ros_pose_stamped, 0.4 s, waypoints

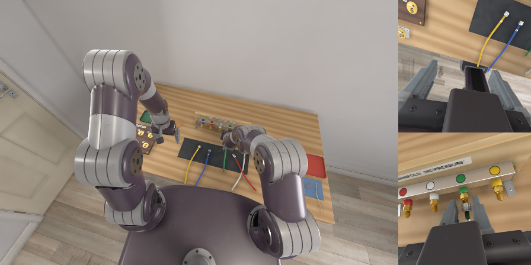R 586 -89 84, 72 -3 -69, -12 -99 -8, 28. L 379 220 281, 0 0 -100, 0 -100 0, 94. Camera 12 11 946, 54 8 -84, 15 -99 0
right_pose: {position: {x: 0.5861, y: -0.0890, z: 0.0838}, orientation: {x: -0.918, y: 0.071, z: -0.391, w: 0.012}}
right_gripper: {position: 0.0279}
left_pose: {position: {x: 0.3790, y: 0.2205, z: 0.2811}, orientation: {x: 1.000, y: -0.001, z: -0.001, w: 0.001}}
left_gripper: {position: 0.0940}

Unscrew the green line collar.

right_pose: {position: {x: 0.5874, y: -0.0935, z: 0.0823}, orientation: {x: -0.887, y: 0.146, z: -0.390, w: 0.201}}
left_pose: {position: {x: 0.3793, y: 0.2203, z: 0.2812}, orientation: {x: 1.000, y: -0.001, z: 0.000, w: 0.000}}
